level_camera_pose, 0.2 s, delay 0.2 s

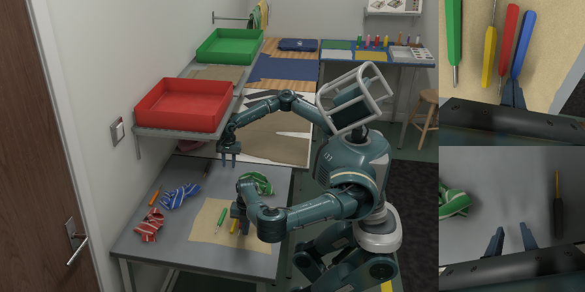R 19 1049 1603, 0 100 0, -97 0 23, 34. L 73 1079 1177, 0 100 -1, 97 0 -24, 0. Base. Camera 1095, -1 51 86, 100 3 0
R505762651500600500403500523034 L518770544500600499597500476000 B500500500

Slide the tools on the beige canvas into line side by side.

L519768547499600499597500475000
